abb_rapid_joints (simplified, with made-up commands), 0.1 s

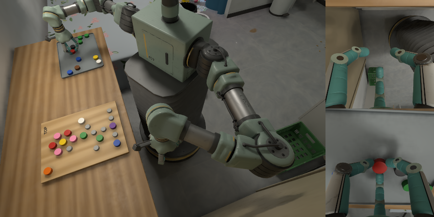R joints 121 110 -117 92 -137 113 -88, 227 -672 803, 0 0 -100, -82 -58 0, 28, tips 0 -22 146, 19 11 146, -19 11 146. L joints 96 59 -85 131 -121 117 -55, 366 257 914, 0 0 -100, 2 -100 0, 48, tips 0 32 146, 28 -16 147, -27 -16 147. Torso joints 270. Base. Camera 521 420 1574, -37 -37 -85, -66 75 -4
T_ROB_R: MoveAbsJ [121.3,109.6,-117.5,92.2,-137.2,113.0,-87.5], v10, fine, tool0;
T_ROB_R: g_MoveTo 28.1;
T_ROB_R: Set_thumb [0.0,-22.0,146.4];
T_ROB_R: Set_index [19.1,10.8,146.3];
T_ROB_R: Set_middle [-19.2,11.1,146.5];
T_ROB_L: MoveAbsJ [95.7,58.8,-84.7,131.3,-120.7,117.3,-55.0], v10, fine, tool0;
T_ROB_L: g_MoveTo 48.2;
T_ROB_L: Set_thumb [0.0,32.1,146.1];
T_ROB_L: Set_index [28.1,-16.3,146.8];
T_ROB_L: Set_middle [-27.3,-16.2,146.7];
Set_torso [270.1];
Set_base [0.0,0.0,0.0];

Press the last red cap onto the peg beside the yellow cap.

T_ROB_R: MoveAbsJ [121.2,109.6,-117.4,92.3,-137.2,113.1,-87.5], v10, fine, tool0;
T_ROB_R: g_MoveTo 11.1;
T_ROB_R: Set_thumb [0.0,-12.0,141.4];
T_ROB_R: Set_index [5.1,2.8,139.2];
T_ROB_R: Set_middle [-6.2,3.1,139.5];
T_ROB_L: Set_thumb [0.0,32.7,146.3];
T_ROB_L: Set_index [28.1,-16.0,146.3];
T_ROB_L: Set_middle [-27.9,-16.5,146.2];
Set_base [-0.1,0.0,0.0];
